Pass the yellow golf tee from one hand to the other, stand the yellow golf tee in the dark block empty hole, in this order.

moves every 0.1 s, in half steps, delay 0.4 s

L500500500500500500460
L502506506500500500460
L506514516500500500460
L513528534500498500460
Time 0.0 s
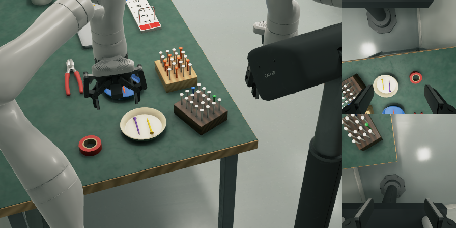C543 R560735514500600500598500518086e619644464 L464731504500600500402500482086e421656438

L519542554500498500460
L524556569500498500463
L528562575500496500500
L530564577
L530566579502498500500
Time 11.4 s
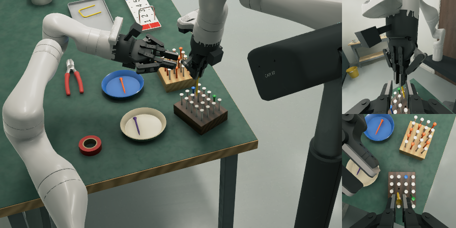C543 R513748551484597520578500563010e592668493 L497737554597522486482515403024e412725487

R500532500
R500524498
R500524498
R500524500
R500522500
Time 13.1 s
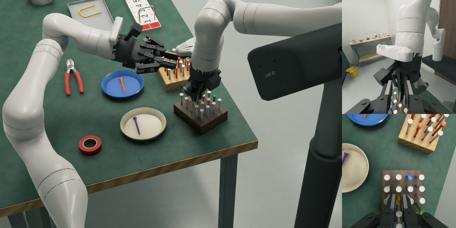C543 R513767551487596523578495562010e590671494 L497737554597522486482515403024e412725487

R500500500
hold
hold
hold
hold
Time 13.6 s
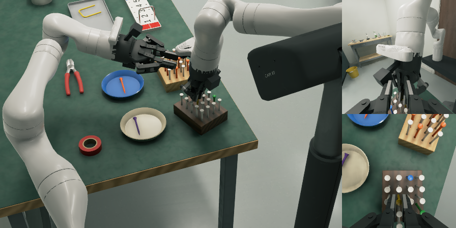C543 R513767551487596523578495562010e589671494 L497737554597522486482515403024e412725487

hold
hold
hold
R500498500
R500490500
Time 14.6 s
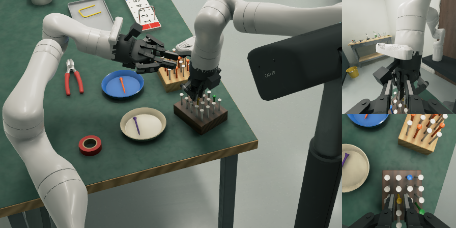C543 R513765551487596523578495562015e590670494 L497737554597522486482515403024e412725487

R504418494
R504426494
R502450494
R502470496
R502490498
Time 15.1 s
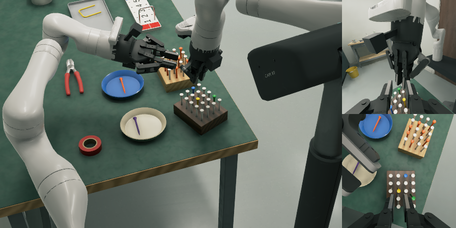C543 R514745550487596524578495562027e591666490 L497737554597522486482515403024e412725487

R500496500
hold
hold
hold
hold
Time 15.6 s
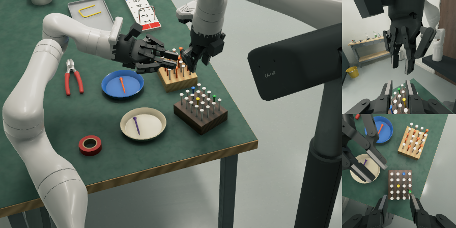C543 R514737549487596523578495562040e591665488 L497737554597522486482515403024e412725487

R500502500
R500504502
R500502502
hold
hold
hold
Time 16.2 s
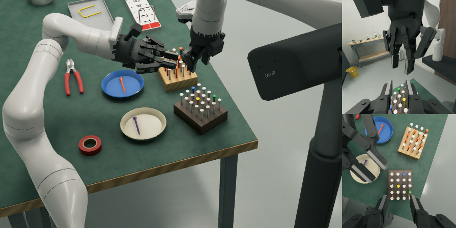C543 R514737549487596523578495562040e591665489 L497737554597522486482515403024e412725487

hold
hold
hold
hold
hold
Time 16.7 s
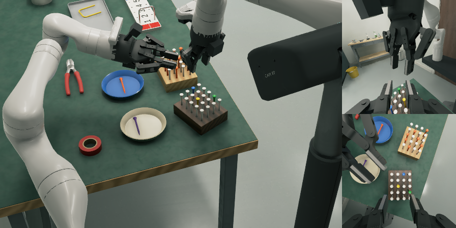C543 R514738549487596523578495562040e591665489 L497737554597522486482515403024e412725487

hold
hold
hold
hold
hold
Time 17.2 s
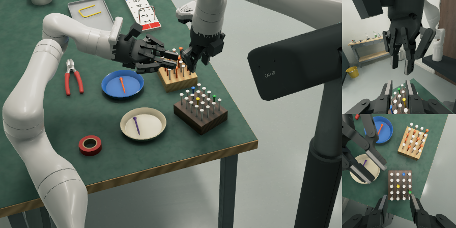C543 R514738549487596523578495562040e591665489 L497737554597522486482515403024e412725487

done
